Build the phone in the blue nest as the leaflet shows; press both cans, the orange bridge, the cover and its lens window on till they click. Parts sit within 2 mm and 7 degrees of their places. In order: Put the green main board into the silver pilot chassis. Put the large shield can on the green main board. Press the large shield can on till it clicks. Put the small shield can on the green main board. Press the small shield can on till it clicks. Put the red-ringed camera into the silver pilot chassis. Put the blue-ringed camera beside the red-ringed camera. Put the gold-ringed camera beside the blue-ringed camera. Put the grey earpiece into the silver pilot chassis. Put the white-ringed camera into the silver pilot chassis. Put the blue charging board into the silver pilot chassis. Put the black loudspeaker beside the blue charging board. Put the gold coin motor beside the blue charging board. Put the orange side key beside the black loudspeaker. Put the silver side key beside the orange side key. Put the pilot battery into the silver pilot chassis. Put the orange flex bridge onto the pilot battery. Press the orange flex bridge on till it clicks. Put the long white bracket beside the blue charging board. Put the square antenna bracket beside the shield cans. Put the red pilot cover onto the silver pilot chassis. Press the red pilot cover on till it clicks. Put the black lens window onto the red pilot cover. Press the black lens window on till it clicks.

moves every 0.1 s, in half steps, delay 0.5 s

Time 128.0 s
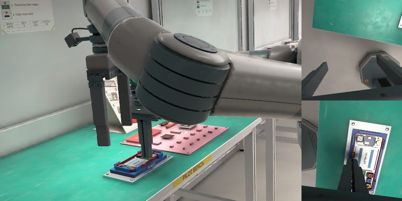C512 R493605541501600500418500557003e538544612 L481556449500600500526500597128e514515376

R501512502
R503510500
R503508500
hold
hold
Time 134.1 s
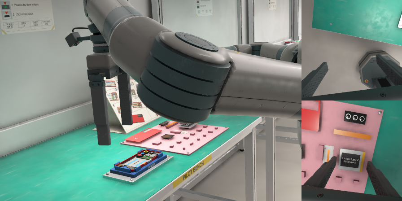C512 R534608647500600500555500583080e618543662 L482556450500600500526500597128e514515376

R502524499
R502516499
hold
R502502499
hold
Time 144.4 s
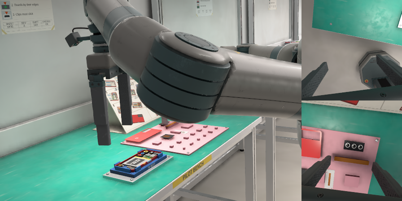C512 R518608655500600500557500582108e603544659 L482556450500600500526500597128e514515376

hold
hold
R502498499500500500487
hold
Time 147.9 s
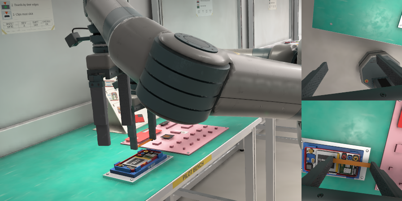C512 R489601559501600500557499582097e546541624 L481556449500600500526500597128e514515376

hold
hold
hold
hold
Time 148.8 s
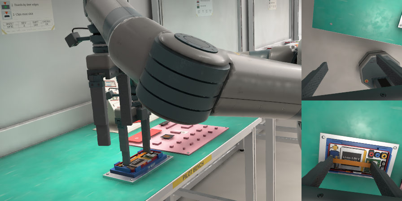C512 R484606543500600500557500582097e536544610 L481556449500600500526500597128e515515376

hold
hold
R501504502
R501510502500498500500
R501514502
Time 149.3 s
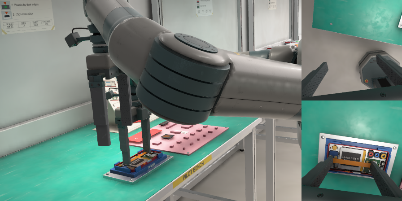C512 R485606543500600500557500582097e537544611 L481556449500600500526500597128e515515376

R503512500
hold
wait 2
R502498503498500501510
R502498503500500500504
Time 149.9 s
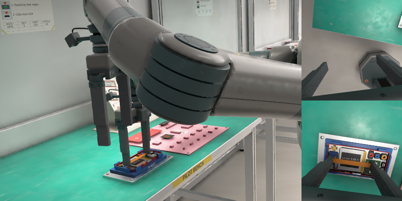C512 R484607544500600500556500583097e537545610 L481556449500600500526500597128e515515376

hold
R503498500500500500500
hold
R503494500
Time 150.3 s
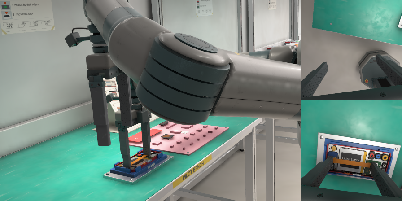C512 R484608543500600500556500583097e537545610 L481556449500600500526500597128e515515376

R501490502
R501490502
R501492502
hold
R503496500500500500476
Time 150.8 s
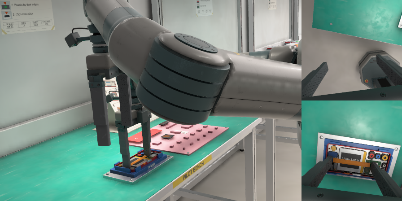C512 R485608543500600500556500583101e537546611 L481556449500600500526500597128e515515376

hold
hold
hold
R501498502
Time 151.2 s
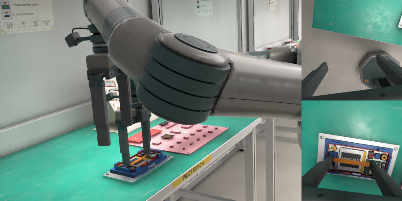C512 R484607544500600500556500583101e537545611 L481556449500600500526500597128e515515376

R500502503
R498508504
R498512504
R501516504e500502500
R502518503e501504502
R502526503e501510502
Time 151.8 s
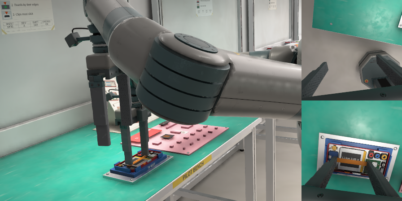C512 R484607543500600500556500583077e537545611 L481556449500600500526500597128e515515376

R502534503e500522497
R502540503
R502542503
hold
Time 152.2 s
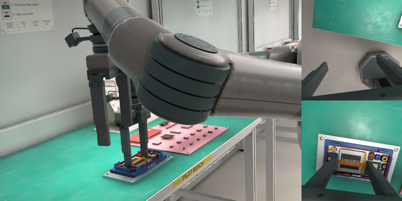C512 R484608544500600500556500583077e537545611 L481556449500600500526500597128e515515376

hold
hold
hold
hold
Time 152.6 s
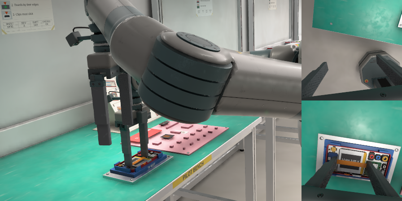C512 R484609544500600500556500583077e537545610 L482556449500600500526500597128e514515376

R502522503
R502502503
R502488503
R502474506
R509458524
R519450546
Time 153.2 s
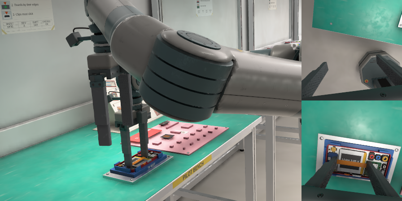C512 R484609544500600500556500583077e536545610 L482556449500600500526500597128e514515376

R531460580
R539476610500498500500
R543490629500496500500e576496596
R545496638500494500460e584494597
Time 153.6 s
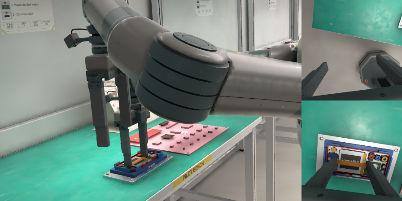C512 R484608544501600500556500583077e537545610 L481556449501600500526500597128e514515376

R547498636500494500460
R547498636500496500460
R547500636500496500460
R545500638502496499500
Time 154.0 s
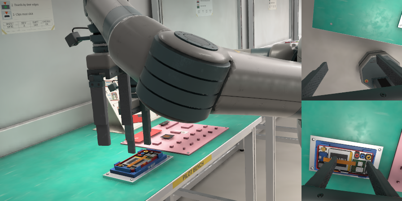C512 R488601555500600500556500583077e543542620 L482556449500600500526500597128e515515376

R545500638502494499500
R547498636
R547498636500496500500e589496552
R547498636500496500500e587492546
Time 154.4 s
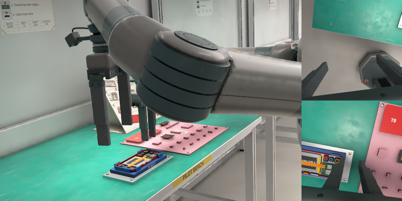C512 R495601578499600500553501585032e558541636 L481556449500600500526500597128e515515376

R545500638500494500500
R546504635
R543522625502496499500
R537540608502496499500
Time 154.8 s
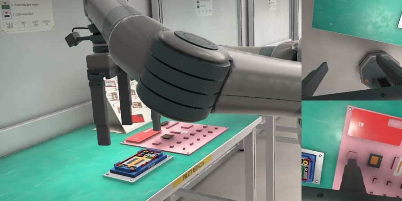C512 R502601601500600500551500586000e574542647 L481556450500600500526500597128e515515376

R526552574
R515552542
R507536515
hold
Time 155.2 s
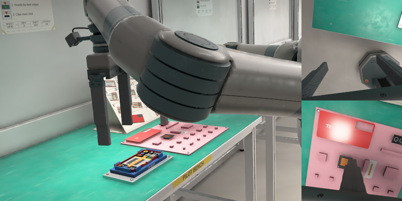C512 R510601624500600499548501588000e589541655 L482556450500600500526500597128e515515376

R502504499
hold
hold
hold
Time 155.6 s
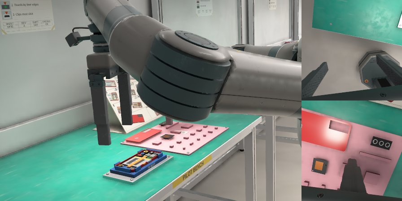C512 R515609639500600499547501588000e598544658 L482556450500600500526500597128e514515376

hold
R500498497
R499498496
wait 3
R503504498
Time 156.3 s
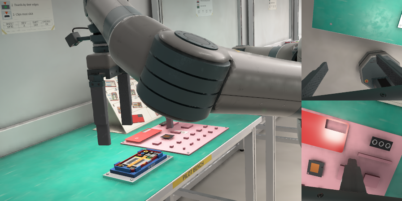C512 R515611639500600500547500588000e598545658 L482556450500600500526500597128e514515376

R505512496
R504516499
R504514499
R502510499
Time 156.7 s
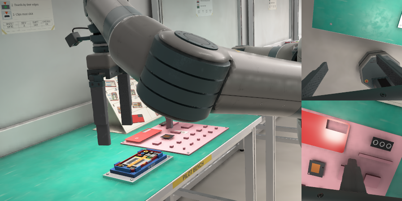C512 R514611639500600500547500588000e598545658 L481556450500600500526500597128e514515376

R503506498
R506504495
R514500492
R520500487
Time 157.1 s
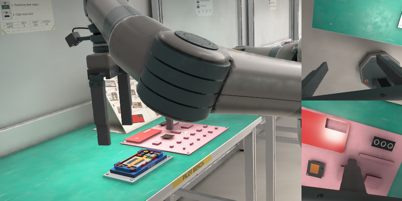C512 R515613639500600500547500588000e598546658 L482556450500600500526500597128e514515376

R524500486
R524500486
R521500488
R517500492
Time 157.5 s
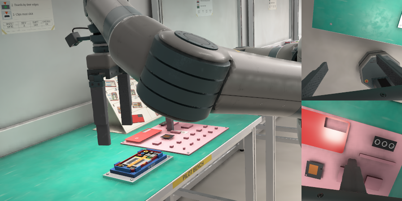C512 R515615639500600500547500588000e598546658 L481556450500600500526500597128e514515376

hold
hold
hold
R502492499
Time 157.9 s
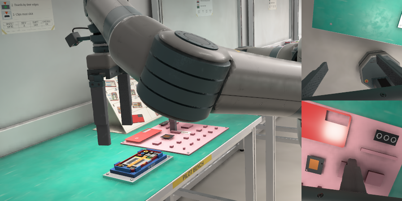C512 R519615637500600500547500588000e601546659 L482556450500600500526500597128e514515376

R502484499e494488499
R502476496
R506474488
R518482465500506500500
R531490445500514500500
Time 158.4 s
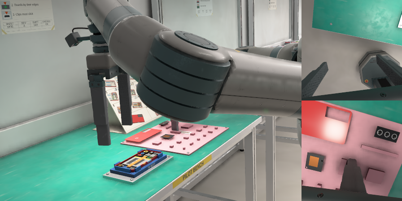C512 R520615636500600500547500588000e602546659 L481556450500600500526500597128e514515376

R538498432500518500500
R537502437500518500500
R525508457500514500500
R513514477
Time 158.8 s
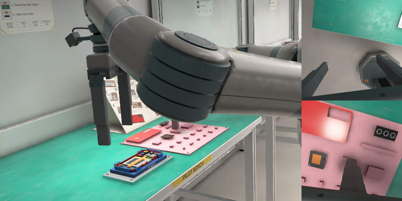C512 R520611635500600500547500588000e602544659 L482556450500600500526500597128e514515376

R504516492
R502514496
R502510499
R503506500
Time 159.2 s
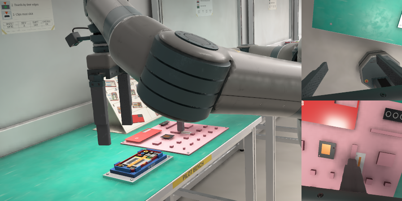C512 R526611625500600500555500584000e604544659 L482556450500600500526500597128e514515376

R505502503
R508500507
R509500511
R510500513
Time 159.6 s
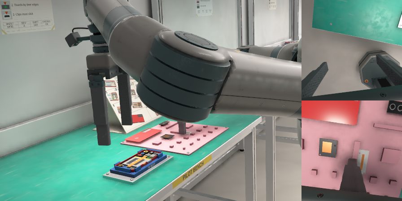C512 R527614623500600500557500582000e604546659 L481556450500600500526500597128e514515376

R510500513
R509500511
hold
hold
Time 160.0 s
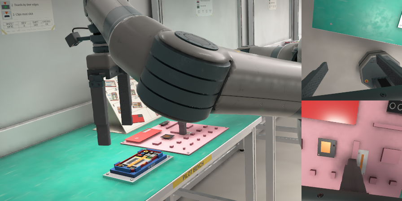C512 R527615624500600500557500582000e604546660 L482556450500600500526500597128e514515376

R503500500
hold
hold
R502492499
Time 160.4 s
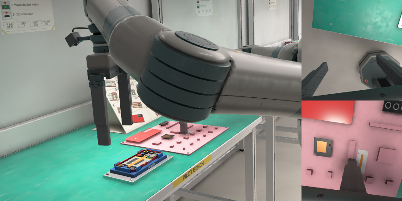C512 R528615626500600500557500582000e606546660 L482556450500600500526500597128e514515376

R502484499
R500476500
R495474507
R482482529
R468492553
R461498567
R463502563
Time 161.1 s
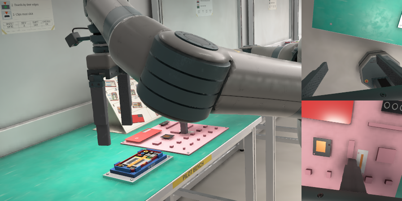C512 R529614626500600500557500582000e607546660 L481556450500600500526500597128e514515376

R477508541
R489514522
R498516507
R500514500
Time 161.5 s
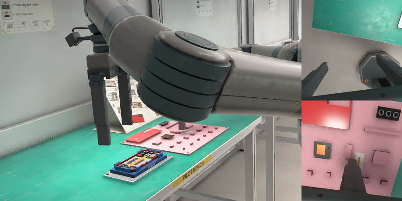C512 R526611630500600500557500582000e606545660 L482556450500600500526500597128e514515376

R502510499
R503506498
R508502494
R515500490e507492502
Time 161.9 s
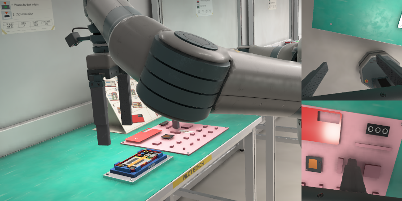C512 R521612638500600499557500582000e603545659 L481556450500600500526500597128e514515376

R523500484
R531500478
R534500475
R537500476
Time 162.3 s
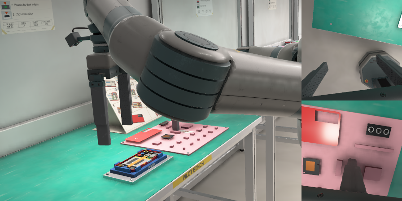C512 R521615638500600500557500582000e603546659 L482556450500600500526500597128e514515376

R539500475
R540500473
R540500473
R540500473
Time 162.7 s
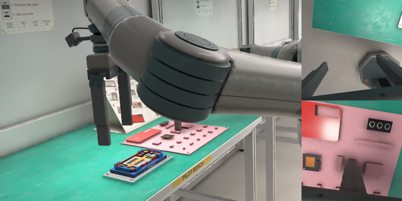C512 R524615636500600500557500582000e606545660 L482556450500600500526500597128e514515376

R540500473
R539500475
R539500475
R537500473
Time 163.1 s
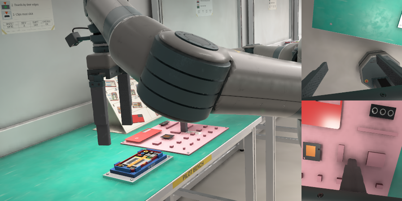C512 R530615632500600500557500582000e610545661 L482556450500600500526500597128e514515376

R539500472
R539500475
R537500476
R534500475
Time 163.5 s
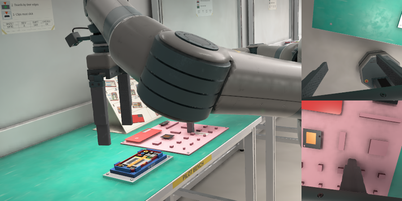C512 R536615628500600500557500582000e614545661 L482556450500600500526500597128e514515376

R528500480
R522500485
R512496493
R506492495
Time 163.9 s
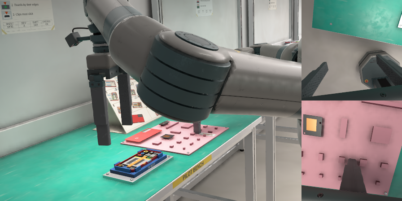C512 R542615624500600500557500582000e618545662 L482556450500600500526500597128e514515376

R502482499
R505472496
R520472487
R537476473
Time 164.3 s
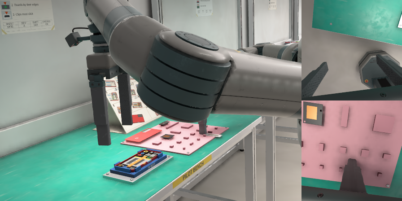C512 R547615620500600500557500582000e621545662 L482556450500600500526500597128e514515376

R557484460
R570490453500500500537
R565496456
R551498465
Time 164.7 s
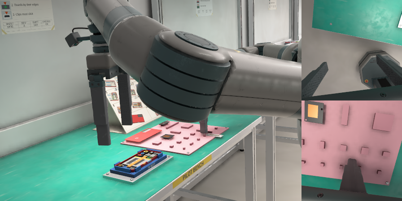C512 R548612620500600500557500582000e622544662 L481556450500600500526500597128e514515376

R531498478
hold
hold
hold
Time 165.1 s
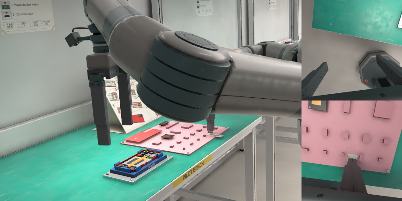C512 R556610614500600500557500582013e626543662 L482556450500600500526500597128e514515376

hold
R502508499
R503518500
R503526500e497500500
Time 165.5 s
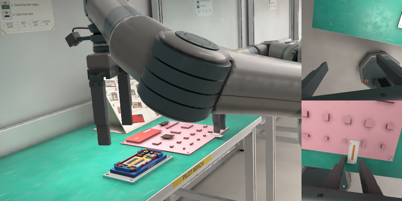C512 R562609610500600500557500582037e629543662 L482556450500600500526500597128e514515376

R503526500
R502520499
R502514499
hold
hold
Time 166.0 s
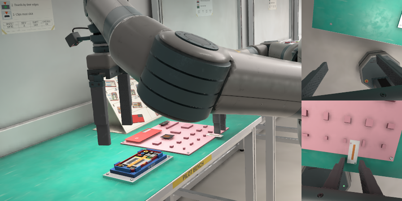C512 R562611610500600500557500582037e629543662 L482556450500600500526500597128e514515376

hold
hold
R502498499500500500487
hold
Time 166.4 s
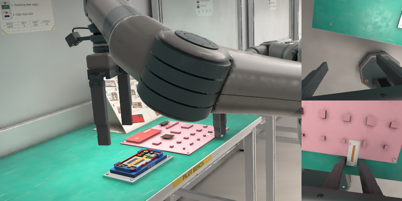C512 R562615610500600500557500582037e629543662 L482556450500600500526500597128e514515376

hold
hold
R502488499
R502472499500500500496
R499450496
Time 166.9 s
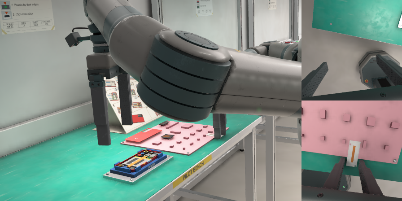C512 R562615610500600500557500582031e629544662 L482556450500600500526500597128e514515376

R494436489
R476434473
R451444447
R426460426
